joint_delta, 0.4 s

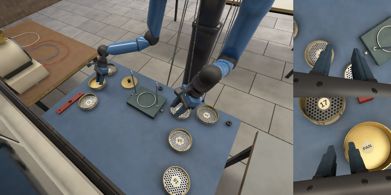R joints 38 5 90 15 -68 148, 494 -471 77, 49 -7 -87, -15 -99 0, 28. L joints -4 2 121 18 -98 148, 497 119 229, 37 -34 -87, -67 -74 0, 40. Torso joints 738. Base. Camera 824 241 800, -44 -39 -81, -58 81 -8

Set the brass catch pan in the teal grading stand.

R500505489496511504500 L499500499500500500500 B500500500
